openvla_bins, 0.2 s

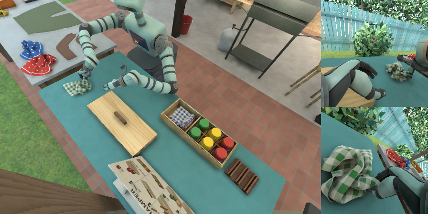R -551 -204 1109, -6 55 83, -99 -15 2, 0, tips 13 39 102, 18 48 104, 3 47 104. L -341 -149 980, -62 -12 77, 67 -59 45, 40, tips 13 -13 105, 18 -65 105, 4 -65 105. Base. Camera 1646, 7 -55 -83

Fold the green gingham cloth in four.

130 122 119 127 128 128 0 128 128 128 128 128 128 128 128 128 128 128 129 128 128 128 125 128 128 128 128 128 128 128 128 128 128 128 128
